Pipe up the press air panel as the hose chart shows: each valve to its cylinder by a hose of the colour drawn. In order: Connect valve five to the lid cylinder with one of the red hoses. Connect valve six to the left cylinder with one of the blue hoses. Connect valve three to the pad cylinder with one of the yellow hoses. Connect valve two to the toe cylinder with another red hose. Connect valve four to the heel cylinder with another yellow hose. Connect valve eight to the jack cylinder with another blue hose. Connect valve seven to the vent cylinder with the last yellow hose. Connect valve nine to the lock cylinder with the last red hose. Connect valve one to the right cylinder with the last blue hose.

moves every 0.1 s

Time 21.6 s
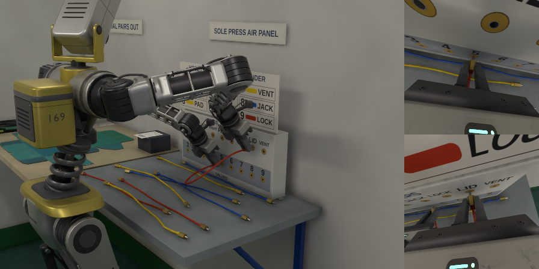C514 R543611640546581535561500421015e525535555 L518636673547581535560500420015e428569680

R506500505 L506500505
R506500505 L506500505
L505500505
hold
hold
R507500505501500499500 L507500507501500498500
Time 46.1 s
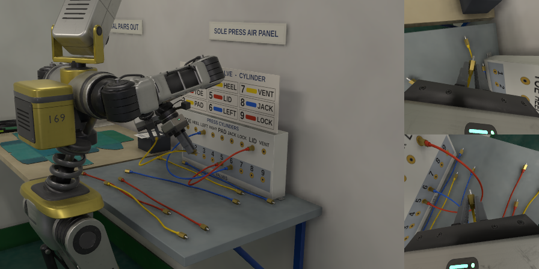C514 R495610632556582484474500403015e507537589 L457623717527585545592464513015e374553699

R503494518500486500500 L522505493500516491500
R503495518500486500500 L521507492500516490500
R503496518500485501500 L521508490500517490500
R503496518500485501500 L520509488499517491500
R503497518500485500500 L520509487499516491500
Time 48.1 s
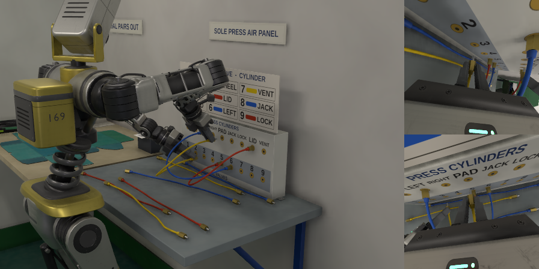C514 R512611669546581536561500421015e510540587 L496635690583554487540425447015e392563698

hold
hold
R505499503500497500500 L505500506
R510499506500496501500 L509501510501501499500
R512500507500497501500 L510501510
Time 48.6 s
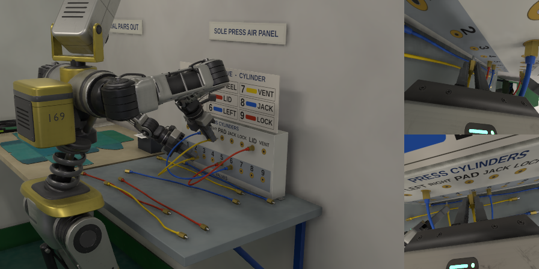C514 R514610670545581537563500423015e511540586 L497635693584553487540425447015e395562697

R510500507 L508501507
R507499506 L507499506
R506500505 L507500505
R506500505 L507500505
R507500505 L507500506
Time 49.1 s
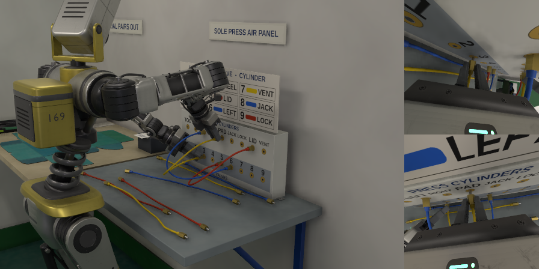C514 R517610673544582537564500423015e511542587 L501636695583554487539426446015e400560696

R509500507503500500500 L509499508498498498500
R510500507505500501500 L509498510497497496500
R509500506505500501500 L508498509498498496500
hold
hold
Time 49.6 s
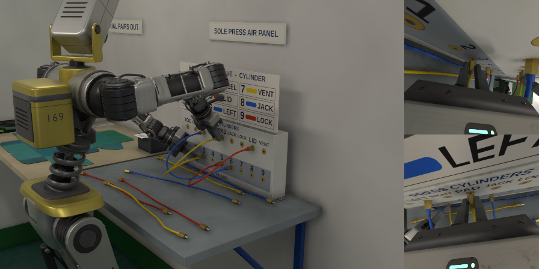C514 R518610674542581541564505424015e512543585 L502636696585551485537422449015e402561696

R504500503498500497510 L504499505503498501510
R500500500496500496509 L500500500504499503509
R494503496497502497500 L496502494503499502500
R489503492500503498500 L491503489
R491503493 L492502491
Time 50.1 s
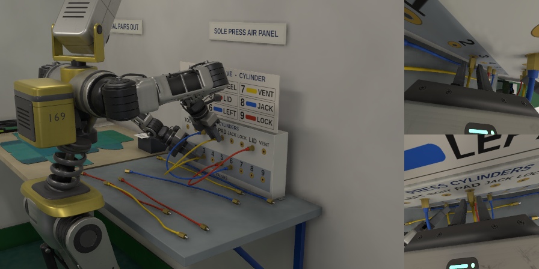C514 R517611672546581537563500422024e510542587 L500636694584553488540425447024e398562697

R494503495501502499500 L495502493500499500500
R497502497 L497501496
L498500498
R499500500
hold
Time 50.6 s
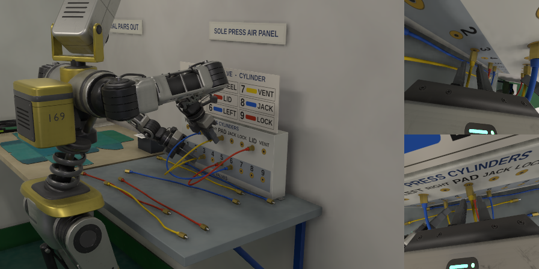C514 R515612671547580536561500421024e510542587 L499637692584553489540425447024e395564697

hold
R500500500500500500476 L500500500500500500476
hold
L500500500
hold
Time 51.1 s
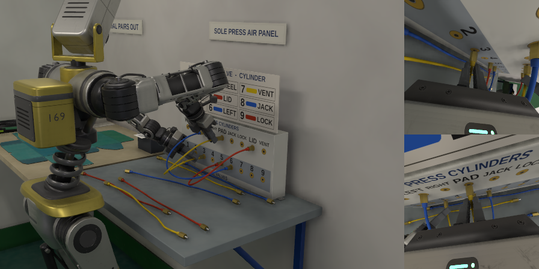C514 R515612671547580536561500421009e510542587 L499637692584553489540425447009e395564697

R503500501 L502500502
R507500504501500499500 L505500506500499500500
R511500507501500498500 L509499510502498500500
R516500509500500496500 L513499514504497501500
R519500511502501497500 L515498517502497498500
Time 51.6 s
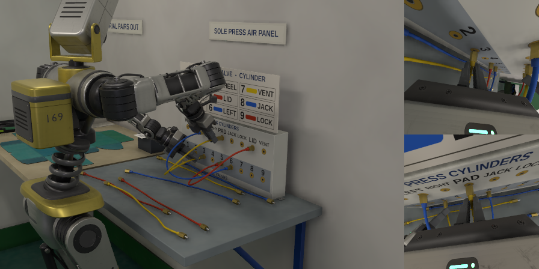C514 R515612671548580536561498421009e509542588 L499637692583555490541427445009e397564696

R520500513508501501500 L516497519496497494500
R520500512507500500500 L517497519497496494500
R519500511499500494500 L516497519505496501500
R519500511498501494500
R519500511506501500500 L515496518499496496500
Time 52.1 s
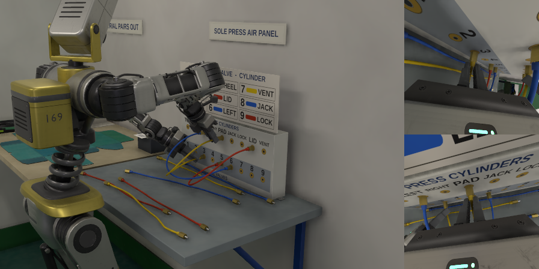C514 R516612672548580536561499421009e509543588 L500637693583554489541426446009e399563696

R514500508508500502500 L511497513496497494500
R505500503501500500500 L503498505500499499500
R500500500496501498500 L499499500504499503500
R500500500 L499500500
R500500500499500499500 L500500500501500500500
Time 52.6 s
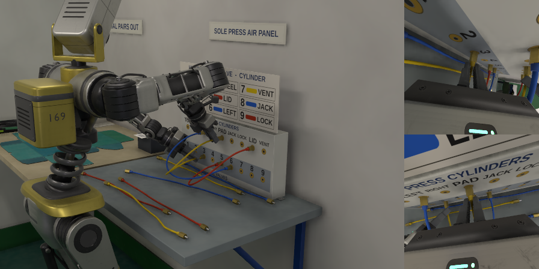C514 R516612672547580537561501421009e511542587 L500637693584553489541425447009e396564697

hold
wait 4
R498500500
hold
hold
R498500500500500500521 L499500499500500500521
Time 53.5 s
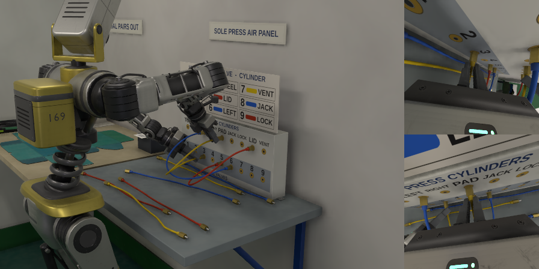C514 R516612672547580537561500421009e510542587 L500637693584553489540425447009e396564697

hold
hold
L500499501
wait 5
R501500500
hold
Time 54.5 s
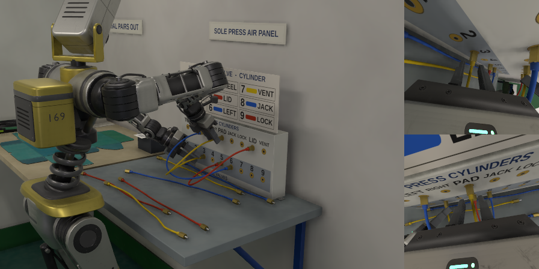C514 R515612672547580537561500421030e510542587 L500637693584553489540425447030e396564697

R501500500
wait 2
R497486497 L491491506
R494473494500501500500 L480482511500499501500
R489474487500506500500 L472481512501495504500
R486485481499511500500 L468487508501491507500
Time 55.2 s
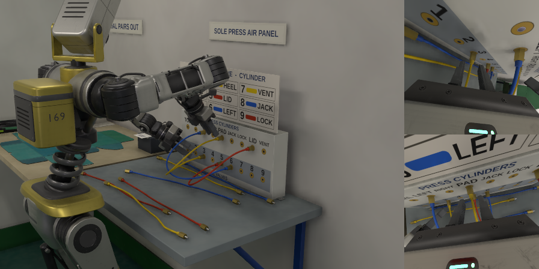C514 R513604669549580535558500419030e510537586 L493631696583555492544427448030e389558699

R486496476499515501500 L466493505501488509500
R487503474500517501500 L465496504501486511500
R487508472499517501500 L465498502501485511500e470502497
R487511472499516500500 L467499501501485511500
R487513473499515500500 L467501500500485511500
